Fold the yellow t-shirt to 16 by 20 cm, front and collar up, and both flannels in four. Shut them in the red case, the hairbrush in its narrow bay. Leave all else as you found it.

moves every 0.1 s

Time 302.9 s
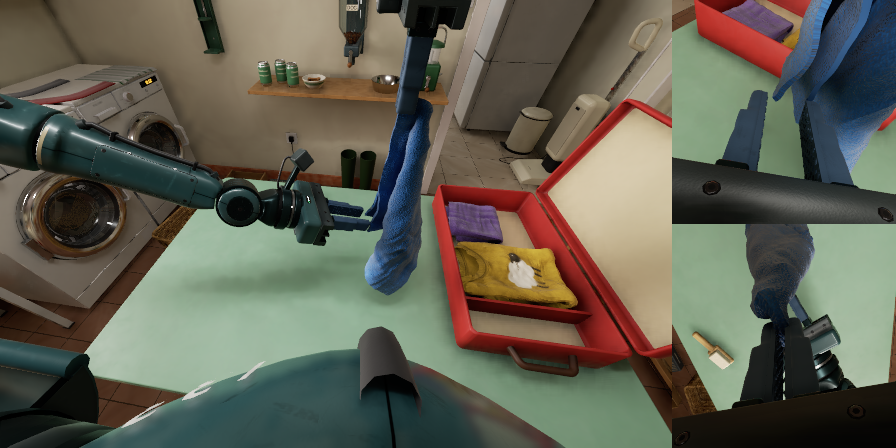C546 R520532327500600500488500401004e573481275 L513583337590538523524500403025e402523309 E509546

hold
hold
hold
hold
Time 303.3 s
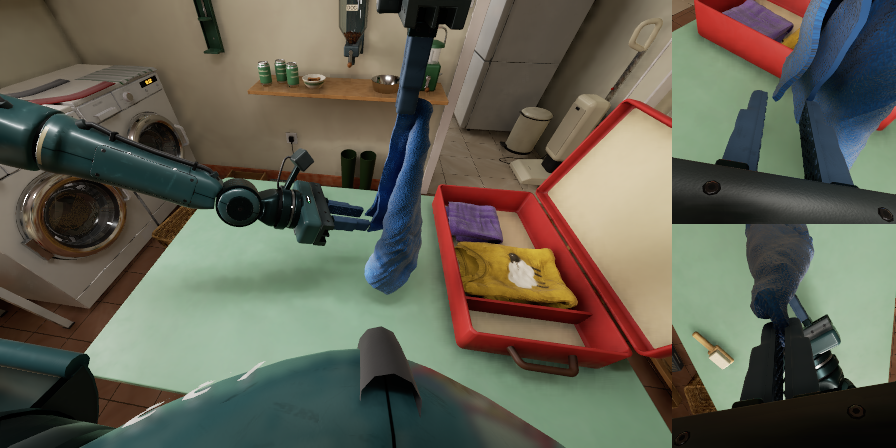C546 R520532327500600500488500401004e573481275 L513583337590538523524500403025e402523309 E509546

hold
hold
hold
hold
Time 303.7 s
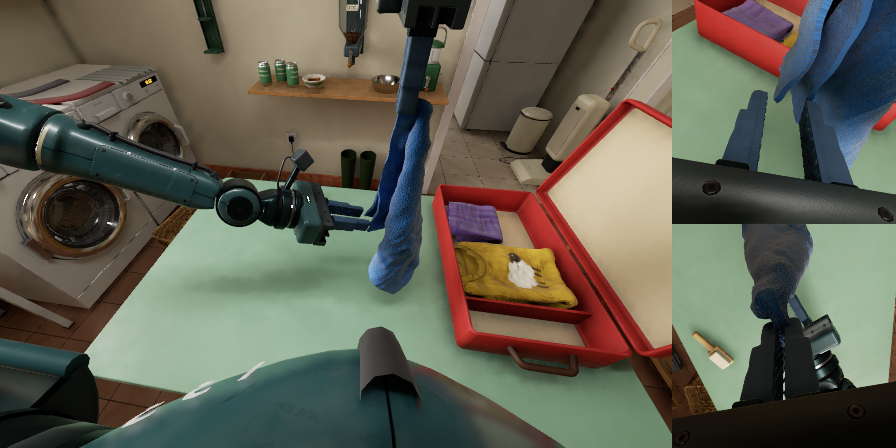C546 R520532327500600500488500401004e574481275 L513583337590538523524500403025e402523309 E509546

hold
hold
hold
hold
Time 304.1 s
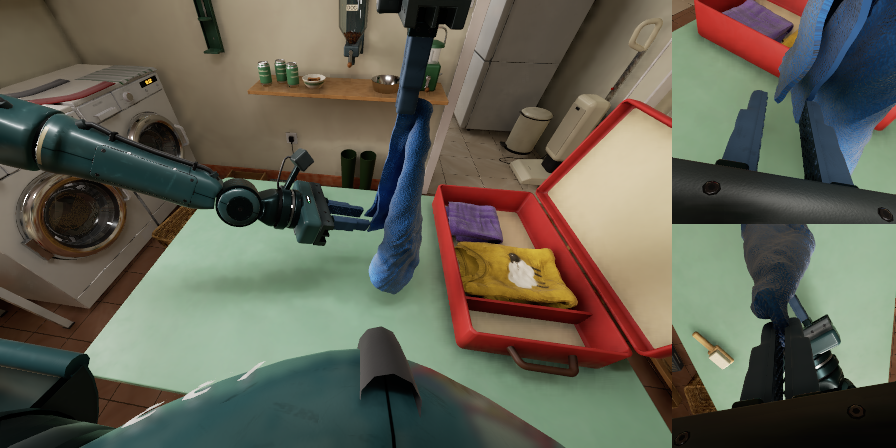C546 R520532327500600500488500401004e574481275 L513583337590538523524500403025e402523309 E509546

hold
hold
hold
hold
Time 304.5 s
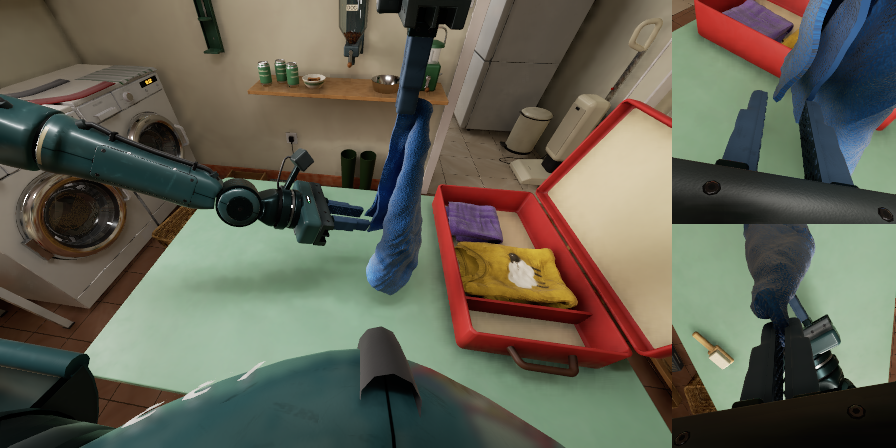C546 R520532327500600500488500401004e573481275 L513583337590538523524500403025e402523309 E509546

hold
hold
hold
hold
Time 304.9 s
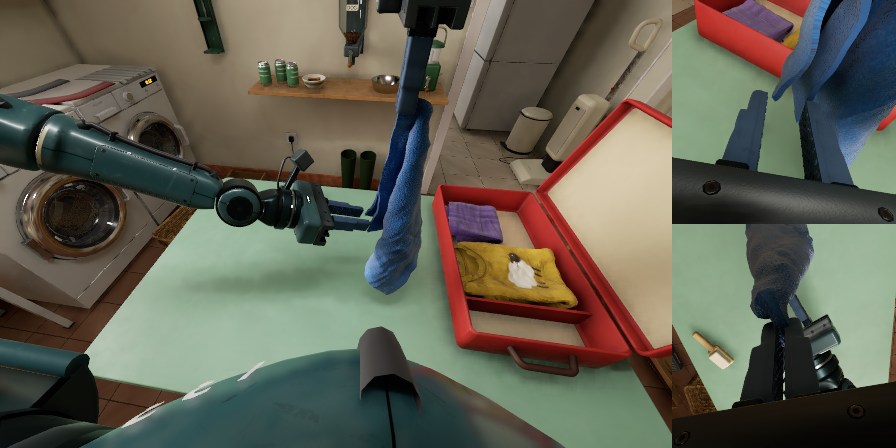C546 R520532327500600500488500401004e573481275 L513583337590538523524500403025e402523309 E509546

hold
hold
L498499500
L496498500
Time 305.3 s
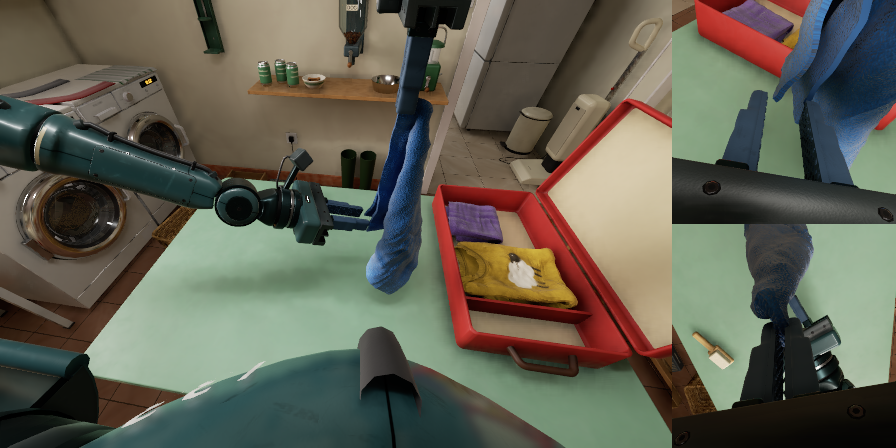C546 R520532327500600500488500401004e573481275 L512583337590538523524500403025e401523309 E509546

R500499500500499500500 L494497499
L494497499
R500500500500499500500 L493497499
R500500500500499500500 L493497498500500500503
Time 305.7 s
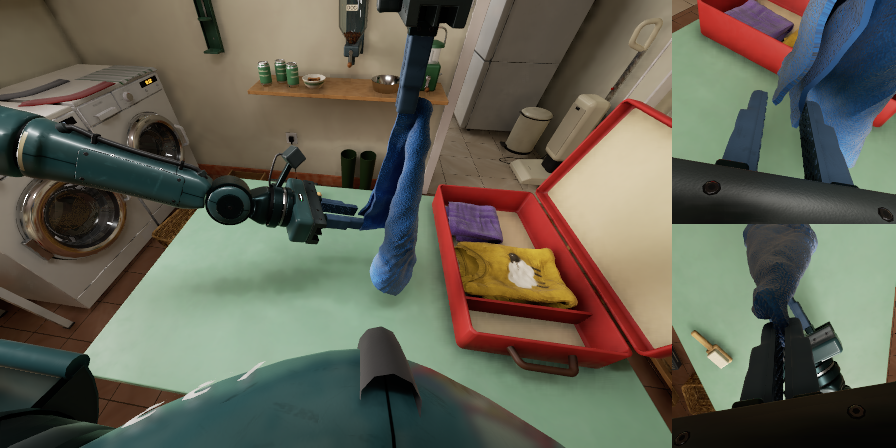C546 R520532327500600500490500400004e574481275 L509582336590538523525500403025e398524307 E509546

R500500500501498499500 L492496497
R500500500501498499500 L493496497
R500500500500496500500 L493497496
R500500500500493500500 L493498495
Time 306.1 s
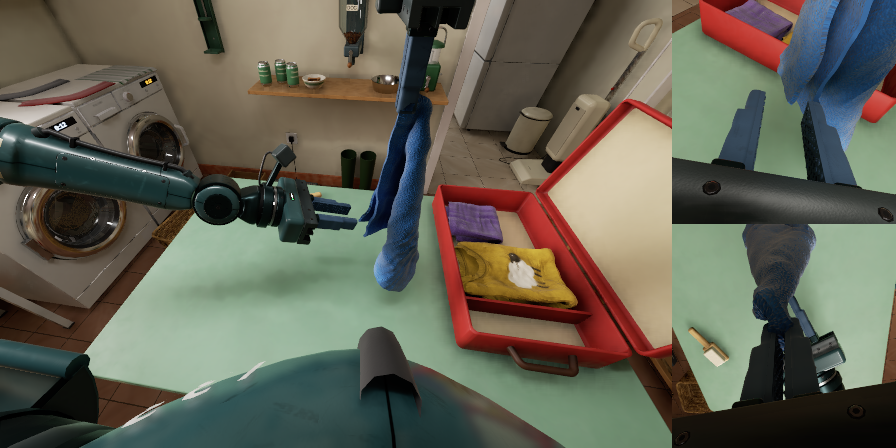C546 R520532327500600500494500400004e574481275 L507581335590538523525500403028e393525304 E509546

R500500500500491500500 L492497493
R500500500500490500500e501500501 L492497491
R500500500500489500500 L493497491
R500500500500488500500 L494498491
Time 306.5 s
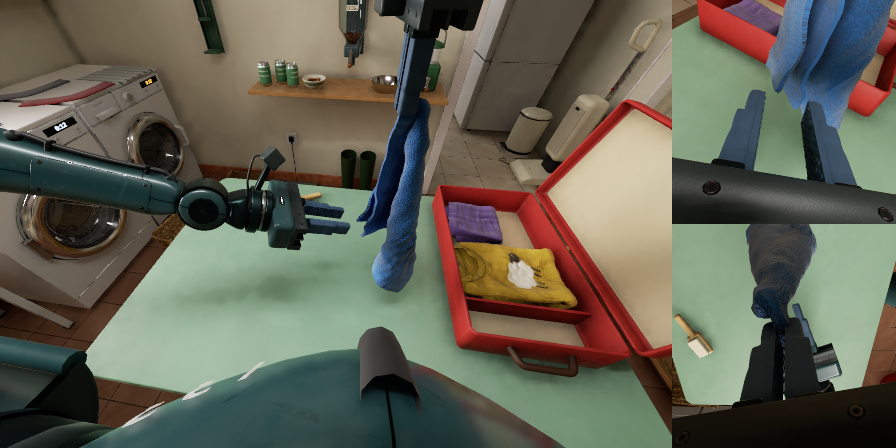C546 R520532327500600500508500400004e574482276 L503580332590538523525500403028e390525301 E509546

R501500500500488500500 L496499492
R500499500500488500500 L498500493
R500500500500489500500 L499500494
R500500500500490500500 L499500494500500500503
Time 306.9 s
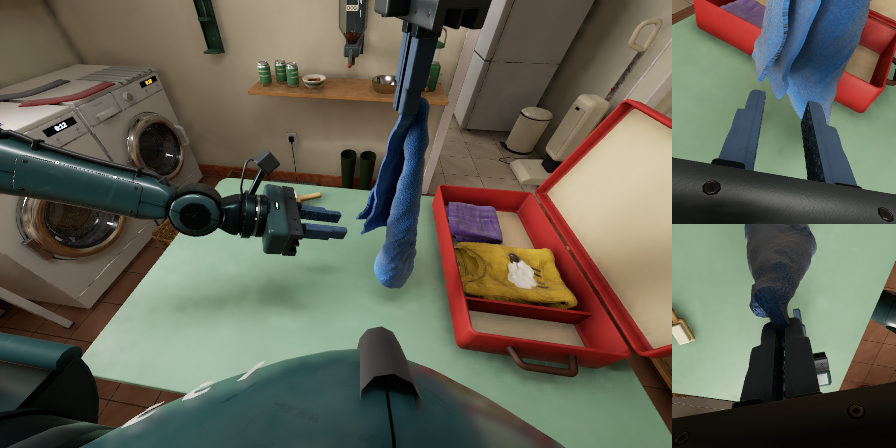C546 R520532327500600500527500404004e575483277 L502579328590538523525500403028e389522299 E509546

R500500500500490500500 L499500495
R500500500500491500500 L500500496
R500500500500492500500 L500501497e498503499
R500500500500493500500 L500501497
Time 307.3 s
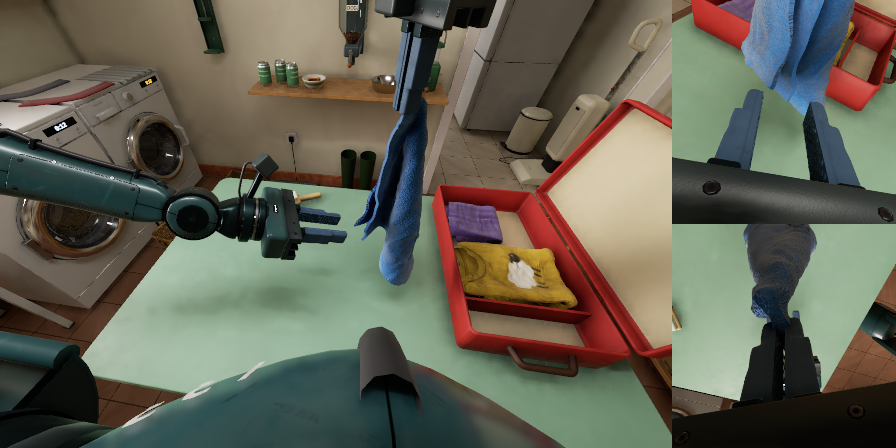C546 R520532327500600500539500408004e576484278 L502580327590538523524500403031e390521299 E509546

R500500500500494500500
R500500500501495500500 L501500498
R500500500501495500500
R500500500500496500500 L500500499
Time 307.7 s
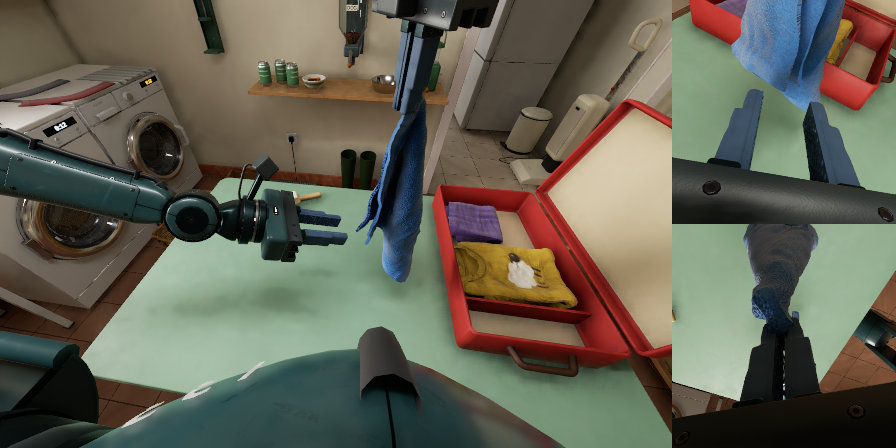C546 R520532327500600501546501411004e577485278 L502580326590538523524500403031e390520299 E509546

Re498498499
R500500500500499500500
hold
R500500500
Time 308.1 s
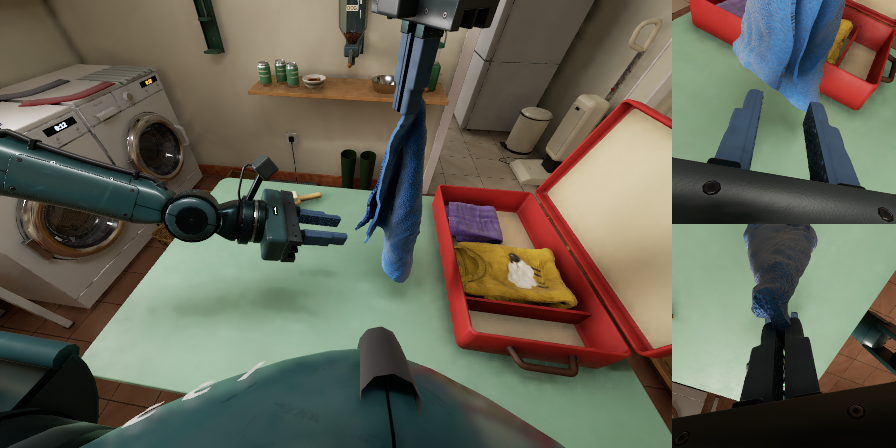C546 R520532327500600500547501412004e577484278 L502580326590538523524500403031e390521299 E509546

hold
hold
hold
hold
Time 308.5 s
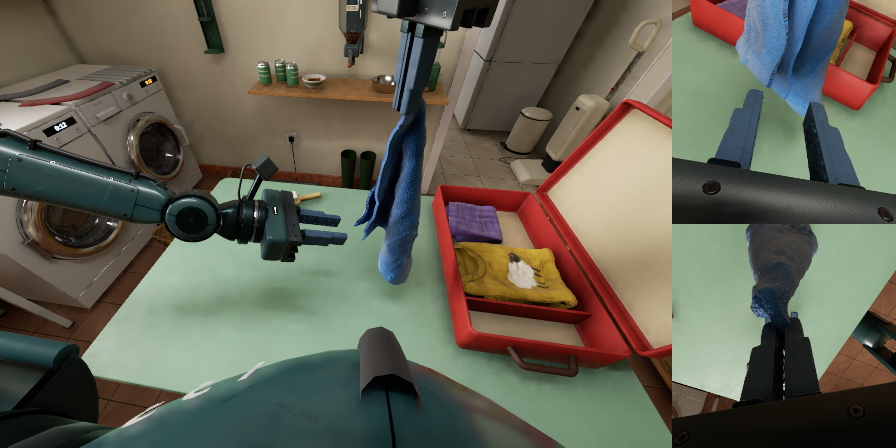C546 R520532327500600500547501411004e576484278 L502580326590538523524500403031e390521299 E509546

hold
hold
hold
hold
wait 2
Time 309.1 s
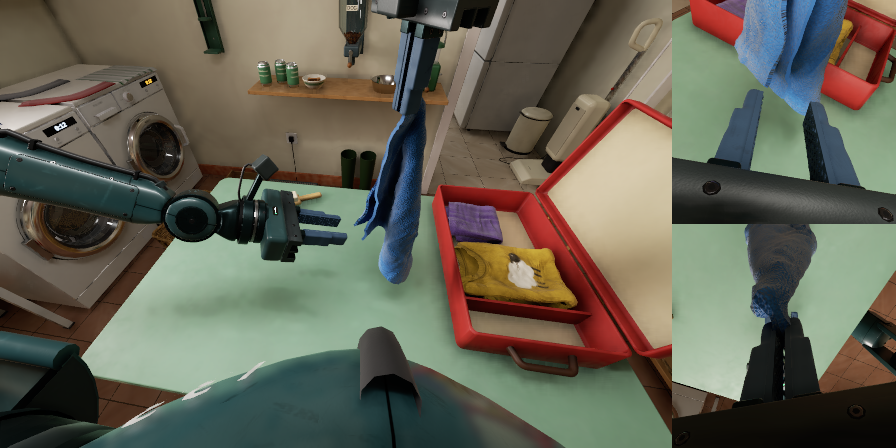C546 R520532327500600500546500411004e576484278 L502580326590538523524500403031e390521299 E509546

hold
hold
hold
hold
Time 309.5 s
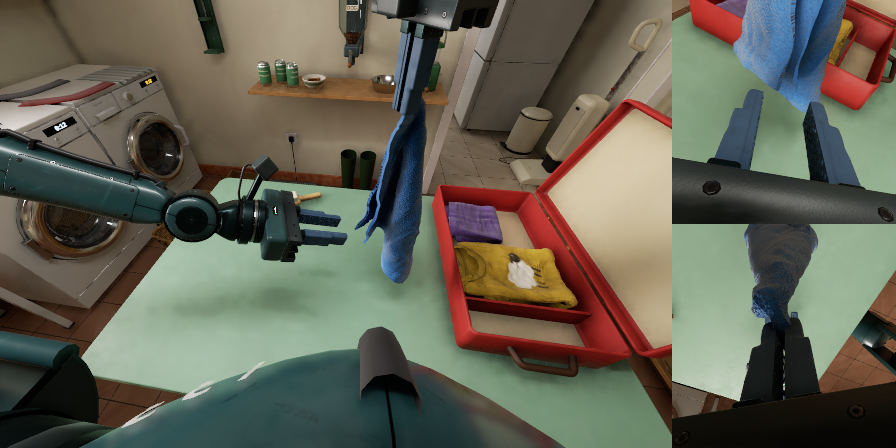C546 R520532327500600500547500411004e576484278 L502580326590538523524500403031e390521299 E509546

hold
hold
L501501501
L501501503
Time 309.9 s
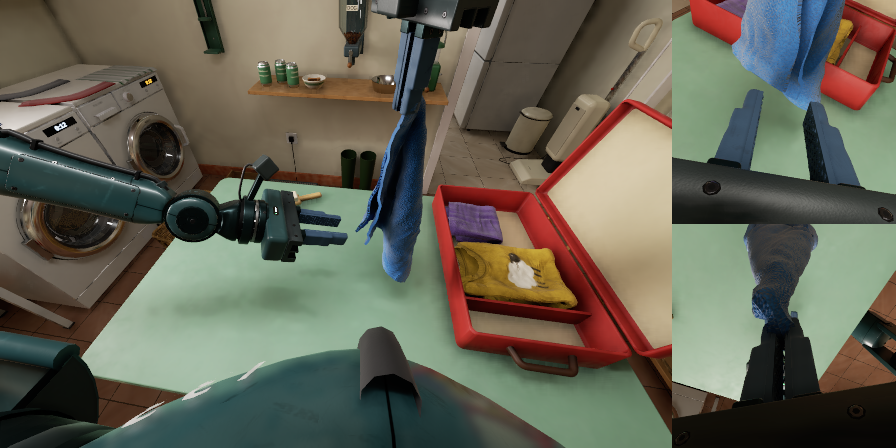C546 R520532327500600500547500411004e576484278 L502580326590538523524500403031e390521299 E509546

L502500504
L502500505
L503500505
L504500506
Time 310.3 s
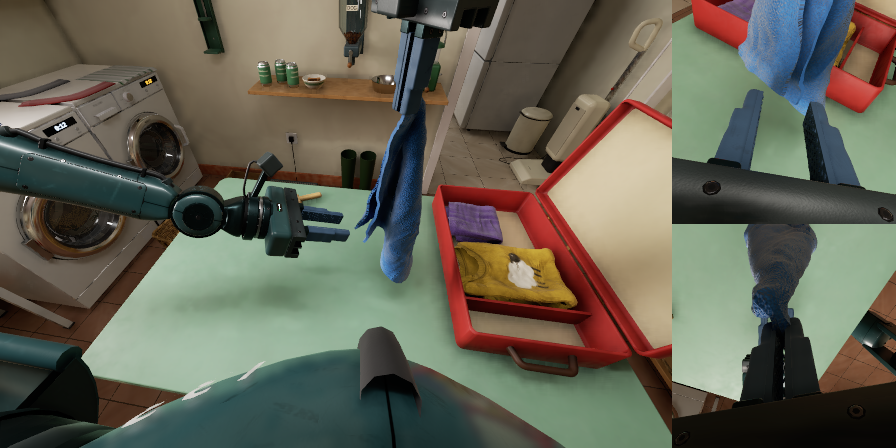C546 R520532327500600500546501411004e576484278 L503580328590538523524500403031e391522300 E509546

L505500506
L506500506
L507500505
L507501505
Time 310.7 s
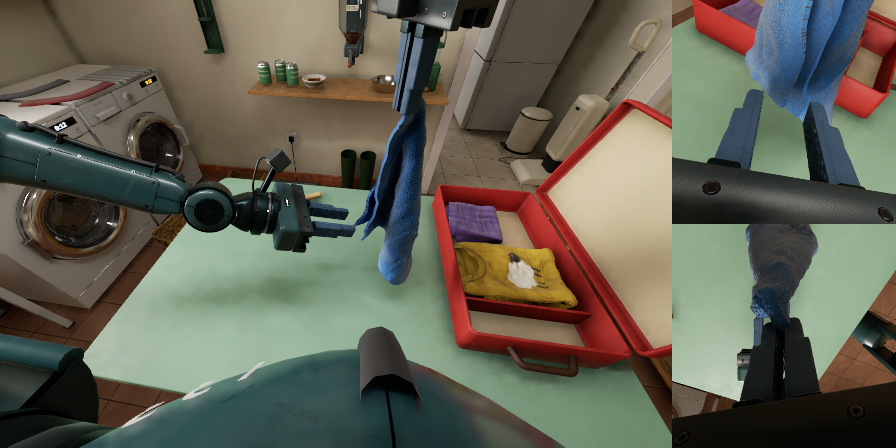C546 R520532327500600500546500411004e576484278 L506580331590538523524500403031e393521303 E509546

L507502504
L508503503
L507503502
L506503502
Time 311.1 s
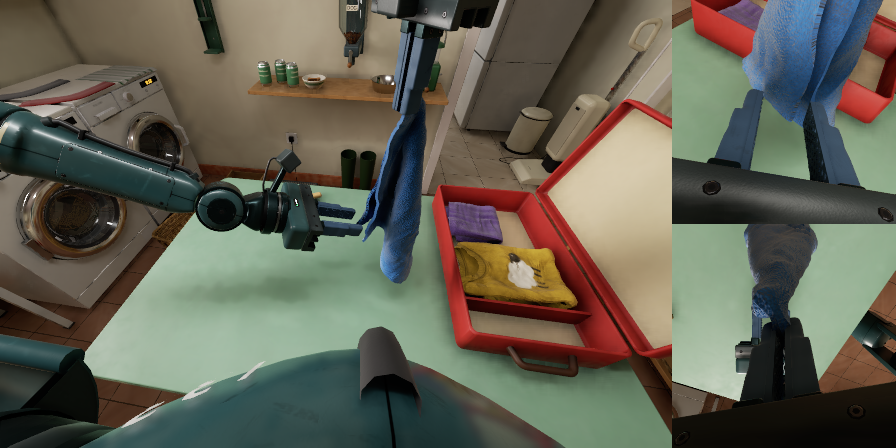C546 R520532327500600500546500411004e576484278 L509581332590538523524500403031e397520306 E509546

L505502502
L504502502
L504501501
L503501501
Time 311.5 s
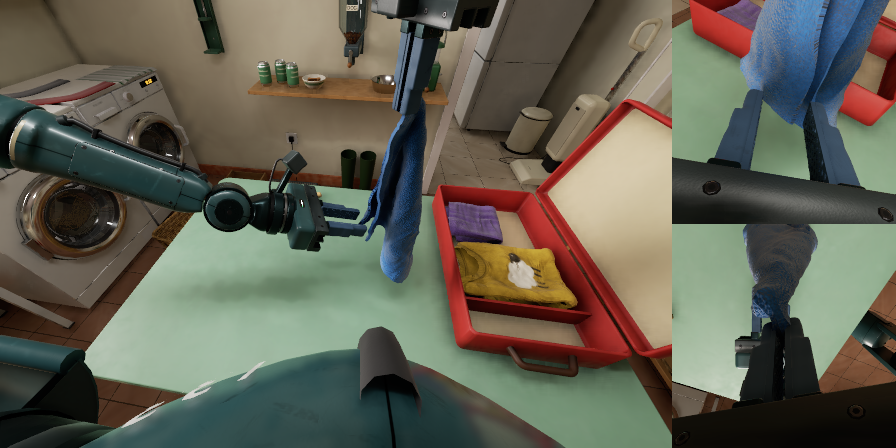C546 R520532327500600500546500411004e576484278 L511582332590538523524500403031e400520307 E509546

L502501501
hold
hold
hold
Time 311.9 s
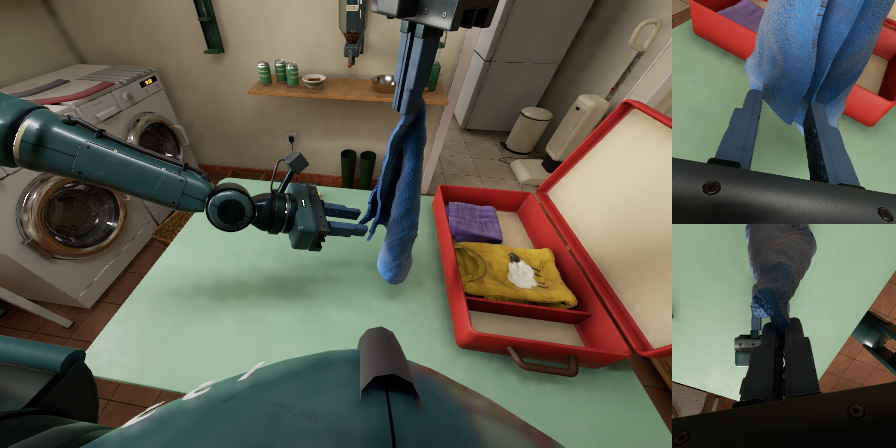C546 R520532327500600500547500411004e576484278 L511582333590538523524500403031e401520308 E509546

hold
hold
hold
hold
hold
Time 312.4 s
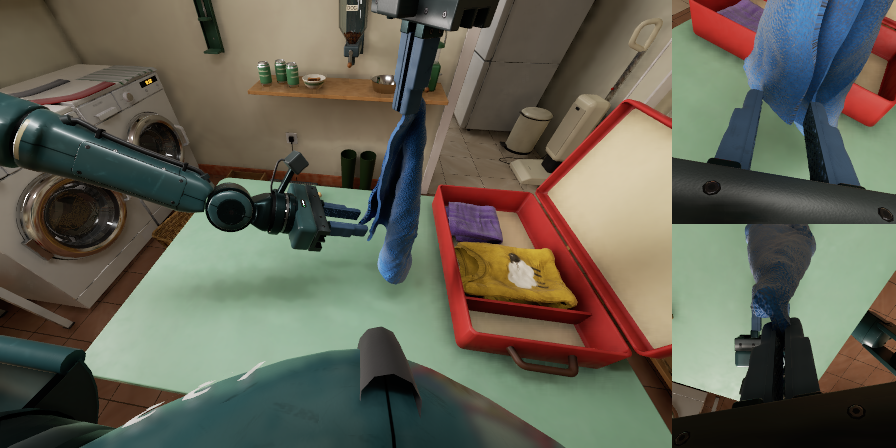C546 R520532327500600500546500411004e576484278 L511582333590538523524500403031e401520308 E509546

hold
hold
hold
hold
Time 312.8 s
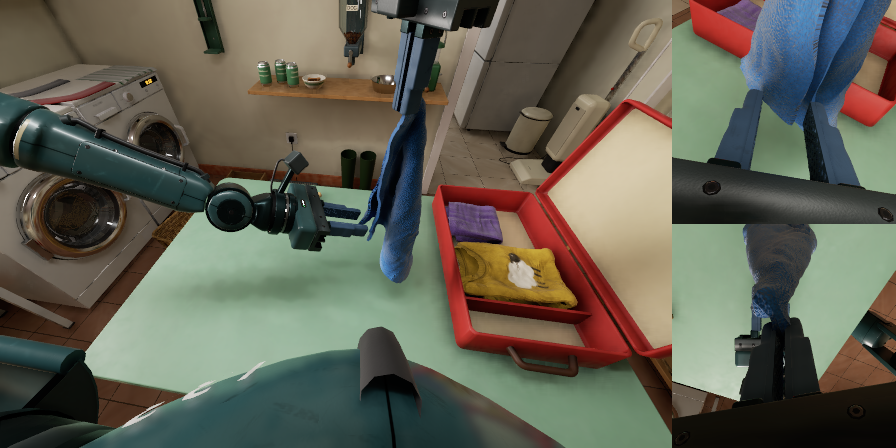C546 R520532327500600500546500411004e576484278 L511582333590538523524500403031e401520308 E509546

hold
hold
L500500500500500500494
hold
hold
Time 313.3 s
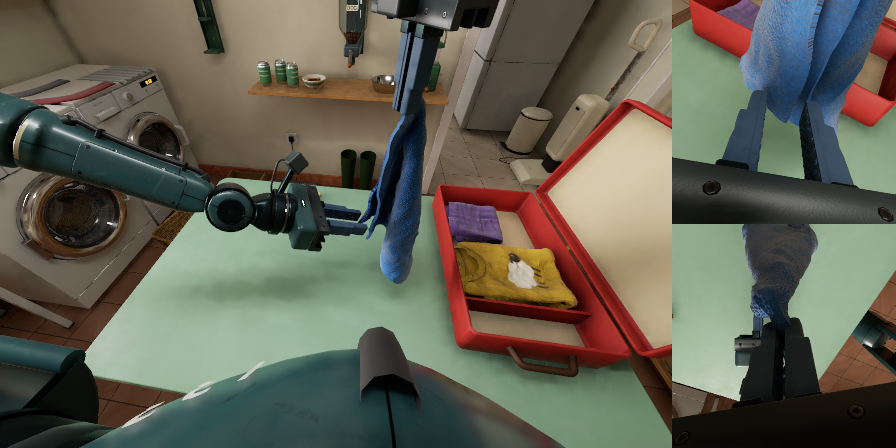C546 R520532327500600500546500411004e576484278 L511582333590538523524500403025e401520308 E509546

hold
L501501499500500500496
hold
hold
